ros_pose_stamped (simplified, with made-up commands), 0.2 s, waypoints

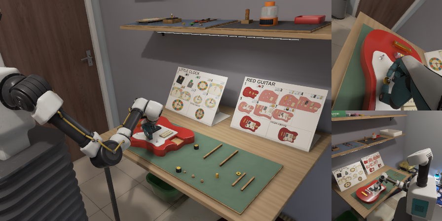R 498 -294 834, 0 -2 -100, 65 76 -1, 10, tips 17 29 107, 18 65 108, 7 44 74, -10 40 66, -21 39 59. Base. Camera -481 -915 1504, 81 42 -41, 43 -90 -8
pose: {position: {x: 0.4980, y: -0.2943, z: 0.8340}, orientation: {x: 0.346, y: 0.938, z: -0.007, w: 0.003}}
gripper: {position: 0.0105}
thumb: {thumb_x: 0.0174, thumb_y: 0.0289, thumb_z: 0.1067}
index: {index_x: 0.0177, index_y: 0.0648, index_z: 0.1082}
middle: {middle_x: 0.0067, middle_y: 0.0438, middle_z: 0.0738}
ring: {ring_x: -0.0098, ring_y: 0.0399, ring_z: 0.0658}
little: {little_x: -0.0212, little_y: 0.0390, little_z: 0.0594}
base: {forward: 0.0000, left: 0.0000, turn_left: 0.000}

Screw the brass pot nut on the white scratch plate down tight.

pose: {position: {x: 0.4986, y: -0.2933, z: 0.8352}, orientation: {x: 0.072, y: 0.997, z: 0.001, w: 0.002}}
gripper: {position: 0.0043}
thumb: {thumb_x: 0.0174, thumb_y: 0.0330, thumb_z: 0.1050}
index: {index_x: 0.0182, index_y: 0.0584, index_z: 0.1067}
middle: {middle_x: 0.0066, middle_y: 0.0439, middle_z: 0.0739}
ring: {ring_x: -0.0098, ring_y: 0.0398, ring_z: 0.0658}
little: {little_x: -0.0210, little_y: 0.0390, little_z: 0.0594}
base: {forward: 0.0001, left: -0.0003, turn_left: 0.000}
